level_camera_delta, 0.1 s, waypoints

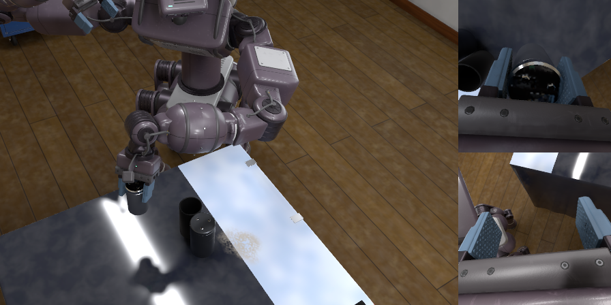R -329 781 1258, 69 58 -44, -55 1 -84, 94. L -181 967 776, -11 92 -36, -96 0 30, 52. Camera 1171, 4 72 69, 100 -5 0

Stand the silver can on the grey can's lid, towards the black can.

R501501500 L527486498500500500490
